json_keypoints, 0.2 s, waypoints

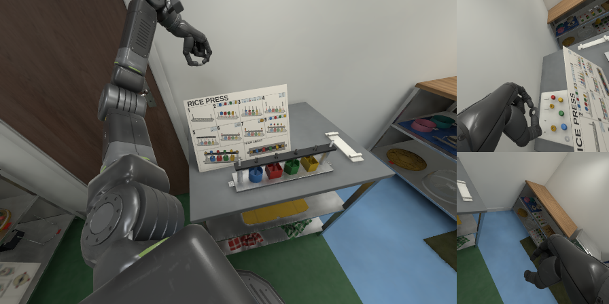R 474 -369 324, 0 0 -100, 100 0 0, 12, tips 14 28 125, 15 66 126, 6 43 74, -10 41 66, -22 39 60. L 412 623 360, 1 1 -100, -100 -4 -1, 9, tips 18 -30 107, 18 -62 109, 6 -45 65, -10 -42 58, -22 -42 52. Base. Head 50 41. Camera 95 66 520, 42 58 -70, 76 -64 -8
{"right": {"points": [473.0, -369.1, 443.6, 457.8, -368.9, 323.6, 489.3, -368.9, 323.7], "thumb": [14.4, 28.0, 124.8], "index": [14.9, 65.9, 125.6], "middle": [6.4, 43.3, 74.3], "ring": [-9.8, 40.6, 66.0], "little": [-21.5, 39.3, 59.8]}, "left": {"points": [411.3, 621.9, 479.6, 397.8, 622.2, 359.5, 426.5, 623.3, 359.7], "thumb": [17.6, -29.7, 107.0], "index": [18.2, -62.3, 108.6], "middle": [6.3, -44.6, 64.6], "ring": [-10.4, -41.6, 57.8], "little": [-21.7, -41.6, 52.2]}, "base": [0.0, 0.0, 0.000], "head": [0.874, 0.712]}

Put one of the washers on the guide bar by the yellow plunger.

{"right": {"points": [473.0, -369.4, 443.6, 457.7, -369.1, 323.6, 489.3, -369.1, 323.7], "thumb": [14.5, 27.9, 124.8], "index": [14.8, 65.7, 125.6], "middle": [6.3, 43.3, 74.1], "little": [-21.0, 39.1, 59.1]}, "left": {"points": [416.7, 564.7, 478.5, 407.4, 563.8, 358.5, 427.4, 564.5, 358.6], "thumb": [17.2, -32.5, 104.9], "index": [19.0, -57.2, 106.4], "middle": [6.3, -44.7, 64.6], "ring": [-10.5, -41.8, 57.7], "little": [-21.2, -41.1, 52.4]}, "base": [0.0, -0.1, 0.000], "head": [0.872, 0.712]}
